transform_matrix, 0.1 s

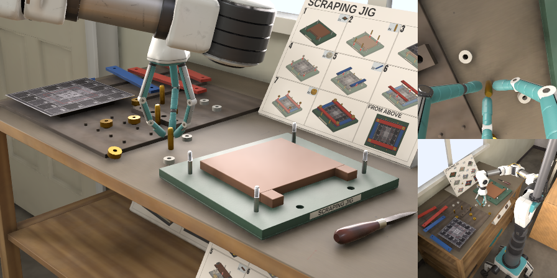R 465 -52 41, 0 1 -100, -71 -71 -1, 19, tips 0 -16 199, 14 8 200, -14 8 200. Base. Camera -222 -1118 508, 55 75 -36, 81 -59 0
matrix: 0.707 -0.707 0.004 0.465 -0.707 -0.707 0.006 -0.052 -0.002 -0.007 -1.000 0.041; gripper: 0.019; thumb: 0.000 -0.016 0.199; index: 0.014 0.008 0.200; middle: -0.014 0.008 0.200
base: 0.000 0.000 0.000

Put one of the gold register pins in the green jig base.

gripper: 0.010; thumb: 0.000 -0.010 0.199; index: 0.009 0.006 0.200; middle: -0.009 0.006 0.200
